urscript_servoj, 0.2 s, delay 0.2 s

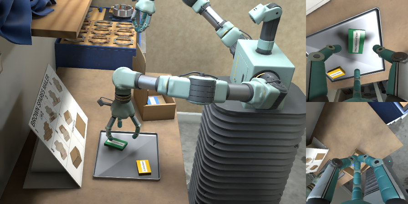R joints 128 36 -98 80 -111 119 -8, 554 -230 1160, 26 6 -96, -95 -19 -26, 0, tips 0 -6 146, 7 5 147, -7 5 147. L joints 109 30 -117 66 -97 98 -80, 612 261 920, -1 0 -100, 17 -99 0, 86, tips 0 52 147, 44 -25 147, -44 -25 146. Torso joints 272. Base. Camera 618 1448 1787, -8 -85 -52, -100 5 8
servoj([2.2357, 0.6353, -1.7190, 1.3928, -1.9289, 2.0688, -0.1325]) # right
rq_move(255) # right
set_thumb([0.000, -0.006, 0.146]) # right
set_index([0.007, 0.005, 0.147]) # right
set_middle([-0.007, 0.005, 0.147]) # right
servoj([1.9015, 0.5270, -2.0488, 1.1557, -1.6997, 1.7063, -1.3928]) # left
rq_move(100) # left
set_thumb([0.000, 0.052, 0.147]) # left
set_index([0.044, -0.025, 0.147]) # left
set_middle([-0.044, -0.025, 0.146]) # left
set_torso([0.272])
set_base([0.000, 0.000, 0.0000])

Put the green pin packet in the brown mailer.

set_thumb([0.000, -0.004, 0.145]) # right
set_index([0.003, 0.004, 0.145]) # right
set_middle([-0.003, 0.004, 0.145]) # right
servoj([1.8776, 0.5185, -2.0484, 1.1291, -1.7016, 1.6809, -1.4697]) # left
rq_move(99) # left
set_index([0.044, -0.026, 0.147]) # left
set_middle([-0.045, -0.025, 0.146]) # left
set_base([0.000, 0.000, 0.0002])
